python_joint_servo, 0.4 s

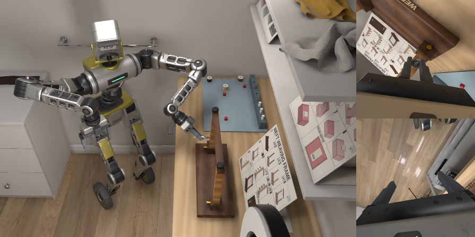R joints -24 129 35 113 -55 81 -140, 376 -275 272, 0 0 -100, 0 100 0, 110. L joints 92 37 -111 112 -148 87 -31, 541 201 129, 73 35 -58, -66 55 -50, 20. Torso joints 387. Base. Camera 1466 -664 1437, -58 45 -68, 62 79 0
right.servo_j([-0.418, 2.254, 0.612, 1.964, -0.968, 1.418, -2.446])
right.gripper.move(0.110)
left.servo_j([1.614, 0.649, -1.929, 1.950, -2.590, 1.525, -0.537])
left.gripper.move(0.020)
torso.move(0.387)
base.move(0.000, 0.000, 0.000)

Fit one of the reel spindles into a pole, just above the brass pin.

left.servo_j([1.617, 0.660, -1.930, 1.939, -2.591, 1.507, -0.550])
left.gripper.move(0.000)
